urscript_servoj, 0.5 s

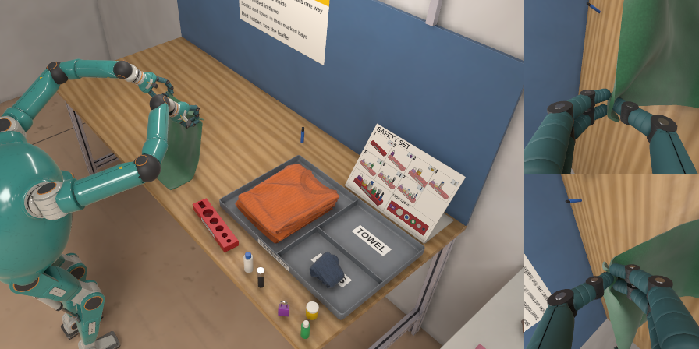R joints 115 55 -71 84 -110 66 62, 707 -102 287, 70 16 -69, -71 10 -70, 0, tips 0 -6 143, 12 5 144, -12 8 145. L joints 120 57 -77 84 -107 64 -116, 708 114 300, 71 -14 -69, -71 -13 -69, 0, tips 0 7 143, 12 -9 145, -12 -10 146. Torso joints 429. Base. Camera -97 -1568 1488, 45 58 -68, 78 -62 -1
servoj([2.0044, 0.9649, -1.2407, 1.4696, -1.9261, 1.1479, 1.0871]) # right
rq_move(255) # right
set_thumb([0.000, -0.006, 0.143]) # right
set_index([0.012, 0.005, 0.144]) # right
set_middle([-0.012, 0.008, 0.145]) # right
servoj([2.0917, 0.9943, -1.3510, 1.4615, -1.8647, 1.1150, -2.0174]) # left
rq_move(255) # left
set_thumb([0.000, 0.007, 0.143]) # left
set_index([0.012, -0.009, 0.145]) # left
set_middle([-0.012, -0.010, 0.146]) # left
set_torso([0.429])
set_base([0.000, 0.000, 0.0000])

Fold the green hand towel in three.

servoj([1.9295, 0.8967, -1.2590, 1.3468, -1.9969, 1.0248, 1.0511]) # right
set_thumb([0.000, 0.009, 0.134]) # right
set_index([0.012, -0.006, 0.139]) # right
set_middle([-0.012, -0.006, 0.139]) # right
servoj([2.0149, 0.9256, -1.3736, 1.3445, -1.9381, 0.9952, -2.0404]) # left
set_thumb([0.000, -0.008, 0.135]) # left
set_index([0.012, 0.004, 0.140]) # left
set_middle([-0.012, 0.003, 0.140]) # left
